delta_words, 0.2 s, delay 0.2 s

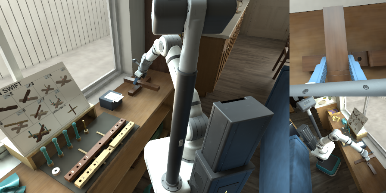R -68 695 1209, -37 90 21, 50 0 87, 40. Base. Camera 773, 0 57 82, 100 1 0

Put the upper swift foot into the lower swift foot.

R left 7 down 15 away 55 tipaway 0 close 39 B500500500
